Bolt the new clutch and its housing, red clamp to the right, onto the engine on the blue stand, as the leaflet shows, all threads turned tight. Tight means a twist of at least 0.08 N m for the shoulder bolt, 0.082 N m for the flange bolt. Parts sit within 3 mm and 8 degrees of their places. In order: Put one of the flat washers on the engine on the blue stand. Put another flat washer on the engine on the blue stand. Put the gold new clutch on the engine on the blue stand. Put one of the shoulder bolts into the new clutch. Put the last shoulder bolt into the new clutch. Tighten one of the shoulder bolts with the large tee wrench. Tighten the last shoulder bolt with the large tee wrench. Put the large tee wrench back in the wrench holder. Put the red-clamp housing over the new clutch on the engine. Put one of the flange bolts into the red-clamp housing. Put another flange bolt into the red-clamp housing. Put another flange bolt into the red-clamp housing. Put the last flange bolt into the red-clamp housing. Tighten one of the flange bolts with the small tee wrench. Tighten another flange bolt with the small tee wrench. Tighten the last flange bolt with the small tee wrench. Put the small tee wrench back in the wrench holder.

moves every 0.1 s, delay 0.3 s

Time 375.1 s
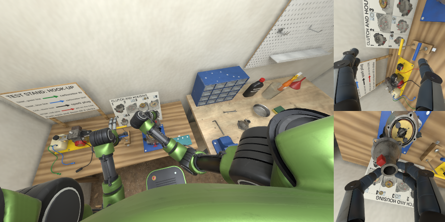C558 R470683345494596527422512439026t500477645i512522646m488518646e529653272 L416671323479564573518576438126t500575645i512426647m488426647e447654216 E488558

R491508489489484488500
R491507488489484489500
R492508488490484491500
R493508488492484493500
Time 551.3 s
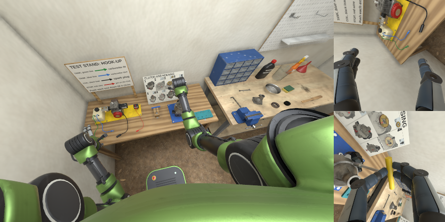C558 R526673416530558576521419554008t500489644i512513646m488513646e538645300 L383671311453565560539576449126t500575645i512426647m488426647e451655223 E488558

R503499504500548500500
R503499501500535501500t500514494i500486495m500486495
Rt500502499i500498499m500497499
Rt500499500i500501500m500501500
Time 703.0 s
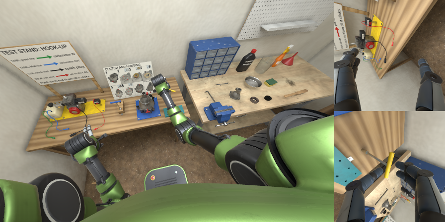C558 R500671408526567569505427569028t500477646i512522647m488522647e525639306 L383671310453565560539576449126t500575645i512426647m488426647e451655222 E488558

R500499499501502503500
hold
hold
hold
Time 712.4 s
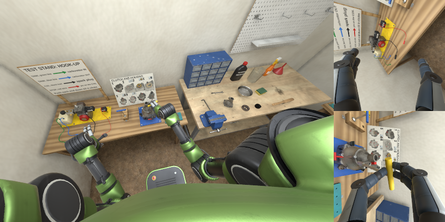C558 R468669368441532574482405527008t500488645i512512646m488513646e546656263 L383671311453565560539576449126t500575645i512426647m488426647e451655223 E488558

R498511498
hold
hold
R501500499
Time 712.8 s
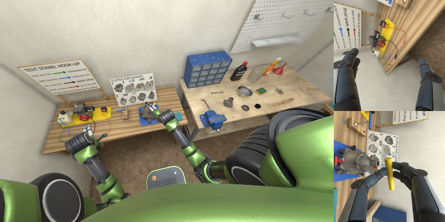C558 R466673366437528573482404521008t500488645i512512646m488513646e548656260 L383671311453565560539576449126t500575645i512426647m488426647e451655223 E488558

hold
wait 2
R500500500501501501500
R499501500
R499503500501501501500
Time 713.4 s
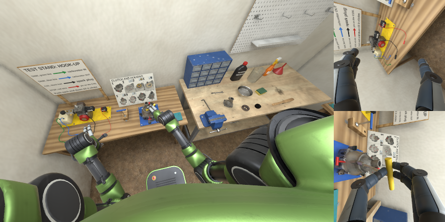C558 R466674365437528573482404521008t500488645i512512646m488513646e548656260 L383671311453565560539576449126t500575645i512426647m488426647e451655223 E488558

hold
hold
R501500499
R500499500
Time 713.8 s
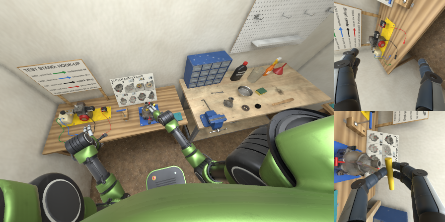C558 R465675366438527573483404521008t500488645i512512646m488513646e548656260 L383671311453565560539576449126t500575645i512426647m488426647e451655223 E488558

R499499501t500524488m500478488
R498497502
R498497503
R498497503
hold
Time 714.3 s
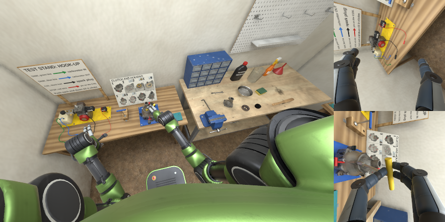C558 R465675366438527574483404520008t500488645i512512646m488513646e548656260 L383671311453565560539576449126t500575645i512426647m488426647e451655223 E488558

R500499502501497500500
R501499502502495499500
R500499500500500501500
R498498499497507502500
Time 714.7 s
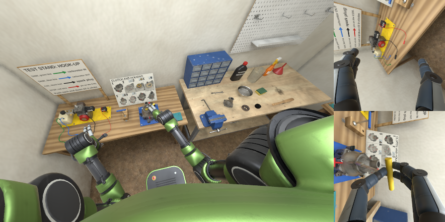C558 R464675367438527573483404521008t500488645i512512646m488512646e547656261 L383671311453565560539576449126t500575645i512426647m488426647e451655223 E488558

R493496504494504498500
R490493511493498492500
R486491516490497489500
R484492518487501488500
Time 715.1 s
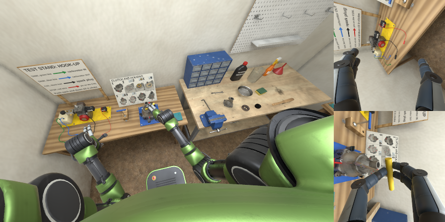C558 R464675368437527573483404521007t500488645i512512646m488512646e546656262 L383671311453565560539576449126t500575645i512426647m488426647e451655223 E488558

R483492518486502488500
R482493518486500487500
R484495517486499487500
R487496515488498489500
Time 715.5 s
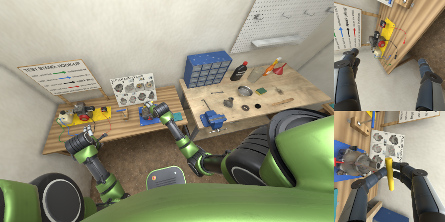C558 R460673373441541569474409531007t500488645i512512646m488513646e539654272 L383671311453565560539576449126t500575645i512426647m488426647e451655223 E488558

R493497509492499493500
R498497503
hold
R502498498
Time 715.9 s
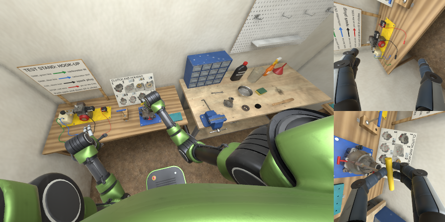C558 R454672378448560561461420545008t500488645i512512646m488513646e527649286 L383671310453565560539576449126t500575645i512426647m488426647e451655222 E488558

hold
hold
hold
R501497499
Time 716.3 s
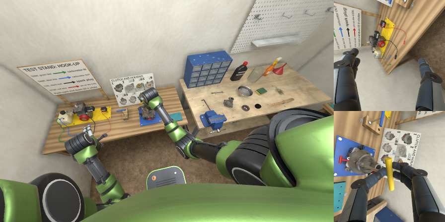C558 R453672379450563559458423548008t500488645i512512646m488513646e525647289 L383671310453565560539576449126t500575645i512426647m488426647e451655222 E488558

R502494498
R506494494503500503500
R511497488507500507500
R517502481512500511500
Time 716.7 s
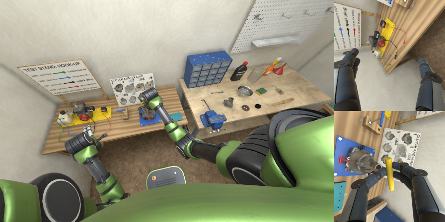C558 R454672379450563559458423548008t500488645i512512646m488513646e525647289 L383671310453565560539576449126t500575645i512426647m488426647e451655222 E488558

R521505476515499513500
R524507473517499514500
R524507473517500515500
R521508477515500514500
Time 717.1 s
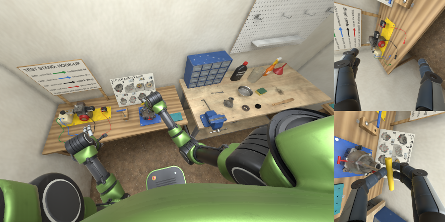C558 R458671374444551565466414539008t500488645i512512646m488512646e534652279 L383671310453565560539576449126t500575645i512426647m488426647e451655222 E488558

R516507483512500512500
R510505490508500507500
hold
R502501498502500501500
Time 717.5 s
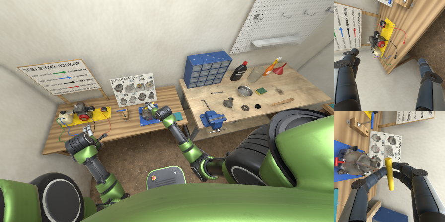C558 R464673368437532571479405524008t500488645i512512646m488512646e544655266 L383671311453565560539576449126t500575645i512426647m488426647e451655223 E488558

hold
hold
hold
R500500498499499500500
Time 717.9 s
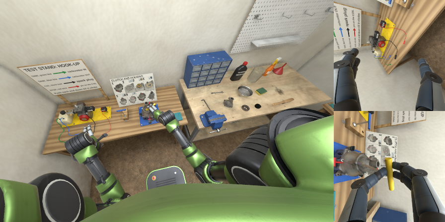C558 R466674366436525573484403519008t500488645i512512646m488512646e548656260 L383671311453565560539576449126t500575645i512426647m488426647e451655223 E488558

R500501498499499499500
R501502499
R501502499
R500501500
hold
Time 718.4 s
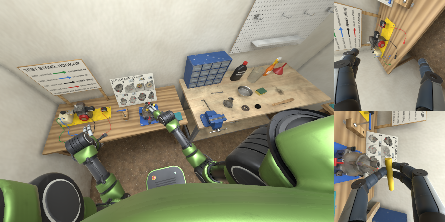C558 R465675366436526572483403520008t500488645i512512646m488512646e548656260 L383671311453565560539576449126t500575645i512426647m488426647e451655223 E488558

R499499500
R499498501
R498498502
R497497502
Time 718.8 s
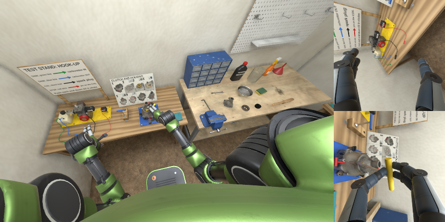C558 R465675366436526572483404520008t500488645i512512646m488512646e548656260 L383671311453565560539576449126t500575645i512426647m488426647e451655223 E488558

R498497502
R499498501500499500500
R502499501501495499500
R502500500502493498500
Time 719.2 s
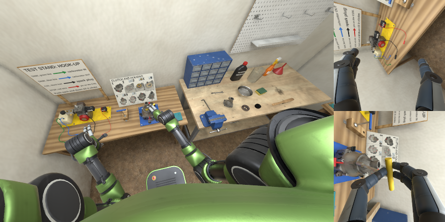C558 R465675367436526572482404520008t500488645i512512646m488512646e547656261 L383671311453565560539576449126t500575645i512426647m488426647e451655223 E488558

R500499499500502501500
R496498499497511503500
R492495504494507499500
R489493511493497491500
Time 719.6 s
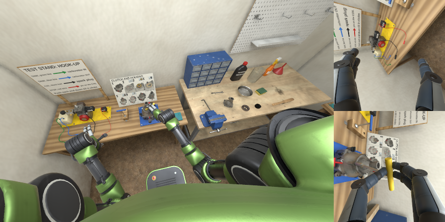C558 R464675368433527569481404518007t500488645i512512646m488512646e547656262 L383671311453565560539576449126t500575645i512426647m488426647e451655223 E488558

R486491517489496488500
R483492520486502488500
R482492520485503488500
R483493519486500487500
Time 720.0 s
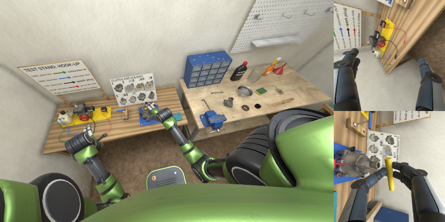C558 R462674370437534570477406525007t500488645i512512646m488512646e541655269 L383671311453565560539576449126t500575645i512426647m488426647e451655223 E488558

R485494517487497488500
R487495514489498490500
R493497508492499493500
R498499501
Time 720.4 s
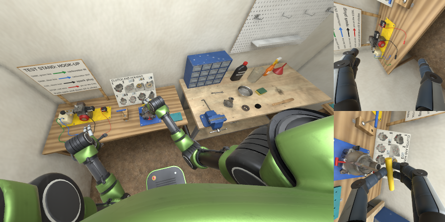C558 R457672376444552565467414539007t500488645i512512646m488512646e532652280 L383671311453565560539576449126t500575645i512426647m488426647e451655222 E488558

hold
hold
hold
hold
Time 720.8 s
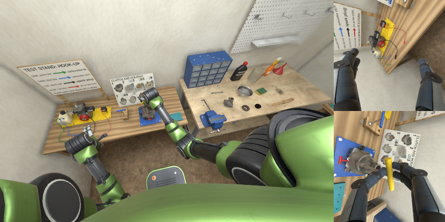C558 R453672379448563558458423547008t500488645i512512646m488512646e525647289 L383671310453565560539576449126t500575645i512426647m488426647e451655222 E488558

hold
R500500499500508500500
R499500499500518500500
R497500499500527501500
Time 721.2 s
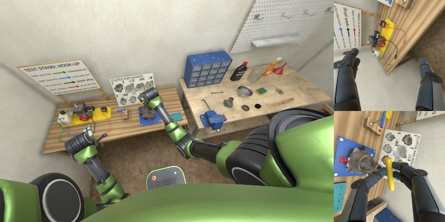C558 R453672379449564557458423547008t500488645i512512646m488512646e525647289 L383671310453565560539576449126t500575645i512426647m488426647e451655222 E488558

R496500500500533501500
R495501501500539500500
R494500502500544500500
R494500504500548500500
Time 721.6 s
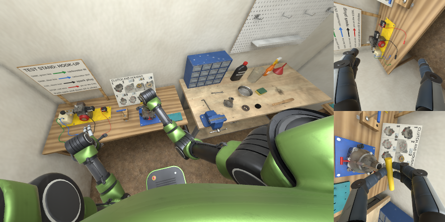C558 R453672379459564565466423554008t500488645i512512646m488513646e524647288 L383671310453565560539576449126t500575645i512426647m488426647e451655222 E488558

R495500505500550500500
R497500505500550500500
R498500505500549500500
R499499505500546500500
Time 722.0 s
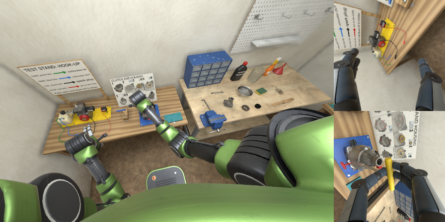C558 R452673381494564577495423563008t500488645i512512646m488513646e515643291 L383671311453565560539576449126t500575645i512426647m488426647e451655223 E488558

R501499505500541500500
R502499503500532500500
R502499502500523501500
R502499500500513501500
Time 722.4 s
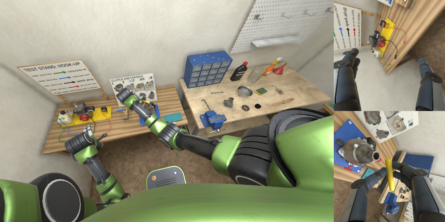C558 R452673383537563568530423556008t500488645i512512646m488513646e502631299 L383671311453565560539576449126t500575645i512426647m488426647e451655223 E488558

hold
R502499499
hold
hold
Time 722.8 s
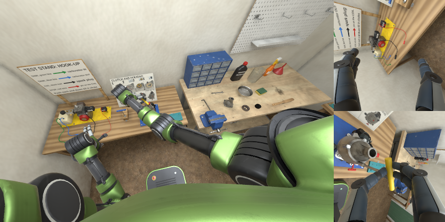C558 R452673384557563553546423544008t500488645i512512646m488513646e495621305 L384671310453565560539576449126t500575645i512426647m488426647e452655222 E488558

hold
Rt500512495i500487495m500488495
Rt500499500i500499500m500499500
Rt500499500i500501500m500501500
Rt500498500i500503500m500503500
Rt500497500i500503500m500503500
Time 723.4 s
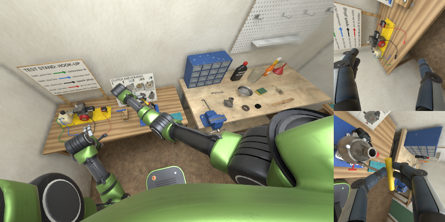C558 R452672384557564552547423543008t500487645i512512646m488513646e494621305 L383671310453565560539576449126t500575645i512426647m488426647e451655222 E488558

Rt500492500i500507500m500507500
hold
Rm500504500
hold
hold
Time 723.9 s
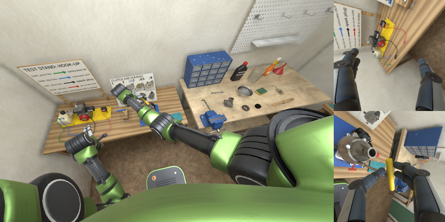C558 R452673384557564552547423543020t500481645i512518647m488519646e494621305 L383671310453565560539576449126t500575645i512426647m488426647e451655222 E488558

hold
hold
hold
hold
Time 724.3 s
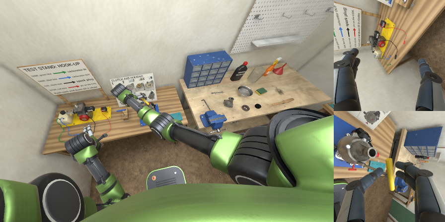C558 R452673384557564552547423543027t500478645i512521647m488521646e494621305 L383671310453565560539576449126t500575645i512426647m488426647e451655222 E488558

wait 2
R499497497
R496493494
R494488492
R494484491501499499500
R496478493501497499500
R498472494501495499500
R502471495501490499500
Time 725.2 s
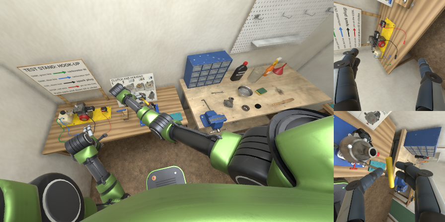C558 R451670382557564552547423543027t500478645i512521647m488521646e494621305 L383671310453565560539576449126t500575645i512426647m488426647e451655222 E488558

R504476494502482498500
R507485492502471498500
R508493490502460499500
R511498489501450499500
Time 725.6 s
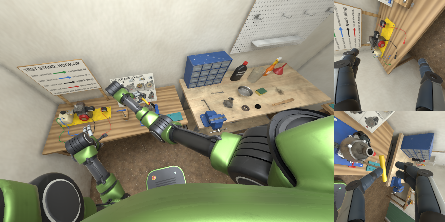C558 R450661380551562559541422547027t500478645i512521647m488521646e495624302 L384671310453565560539576449126t500575645i512426647m488426647e452655222 E488558

R514499489501441500500
R517499491501436500500
R519499493501433500500
R519499496502433500500
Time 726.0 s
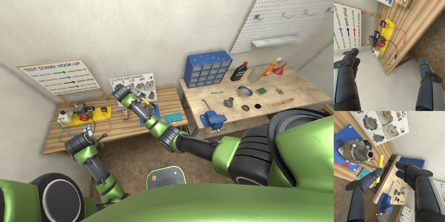C558 R451659378521561577516421559027t500478645i512521647m488521646e504635295 L384671310453565560539576449126t500575645i512426647m488426647e452655222 E488558

R518499499502432501500
R517499503501432501500
R516499506501432501500
R515499509501432501500
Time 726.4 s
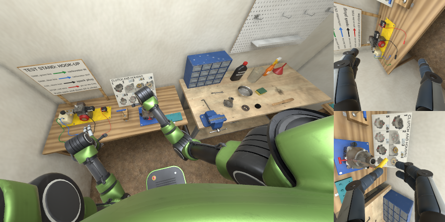C558 R455659377461560570471420553027t500478645i512521647m488521646e522647288 L383671311453565560539576449126t500575645i512426647m488426647e451655223 E488558

R513499512501432501500
R511499514501431501500
R508499515501431500500
R505498514500438500500
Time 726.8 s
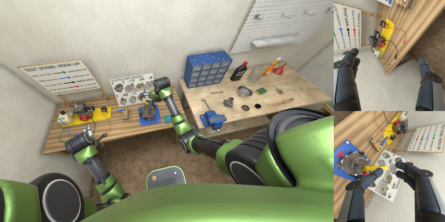C558 R459659378422559521443419516027t500478645i512521647m488521646e529645296 L383671311453565560539576449126t500575645i512426647m488426647e451655223 E488558

R502498511500449500500
R501498506500465500500
R501499501501481500500
hold
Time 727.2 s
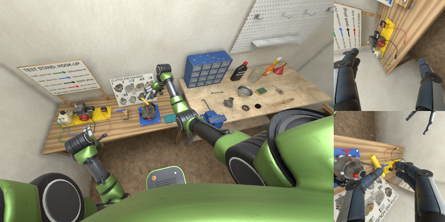C558 R461659382432558455451418469027t500478645i512521647m488521646e523625322 L383671310453565560539576449126t500575645i512426647m488426647e451655222 E488558

hold
hold
hold
R501506500
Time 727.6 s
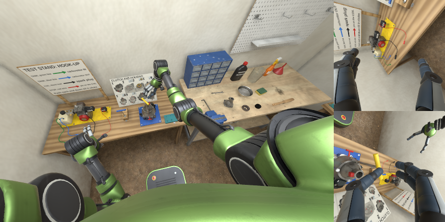C558 R462659383440558445457419461027t500478645i512521647m488521646e521619326 L383671310453565560539576449126t500575645i512426647m488426647e452655222 E488558

R501514500
R501521500500499499500
R501524499
R499523497
